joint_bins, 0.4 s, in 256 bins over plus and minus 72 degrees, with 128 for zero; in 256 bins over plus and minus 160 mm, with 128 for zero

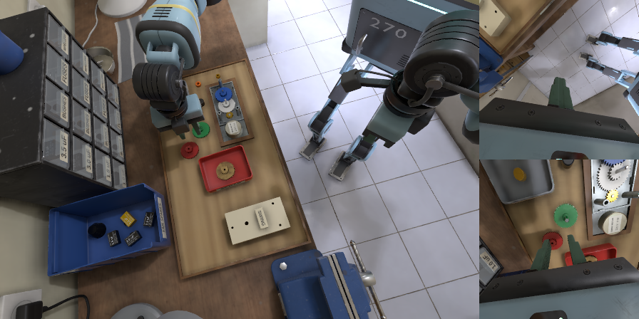R joints 117 41 -91 71 -89 90 -23, 609 -319 965, 0 0 -100, -80 60 0, 33. L joints 129 23 -84 105 106 -98 -3, 426 55 1085, 0 1 -100, -100 -4 0, 0. Torso joints 427. Base. Camera 723 12 1532, -22 -28 -93, -62 78 -9

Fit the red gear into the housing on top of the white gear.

124 118 128 110 127 124 120 77 128 128 128 128 128 128 128 0 128 128 128 128
